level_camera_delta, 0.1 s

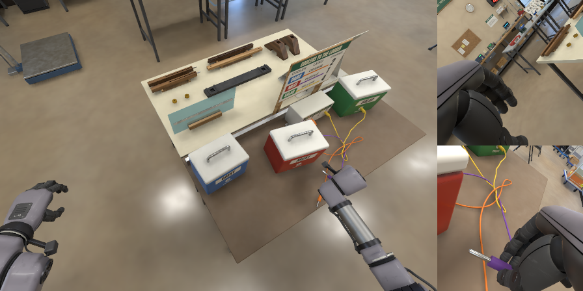R 484 787 291, -4 100 5, 84 1 54, 7, tips 15 34 124, 21 57 126, 5 56 125, -12 43 56, -28 40 51. L -466 584 150, -18 92 34, 7 36 -93, 40, tips 15 -19 124, 23 -75 126, 5 -74 125, -13 -75 122, -34 -75 110. Base. Head -15 60. Camera 1659, 0 87 50, 100 0 0

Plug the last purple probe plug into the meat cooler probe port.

R466509491500516500493t503514496i499491496m500495498r500500500l500500500 L500500500500500500501t500500500i500501500m500500500r500500500l500500500 B500500500
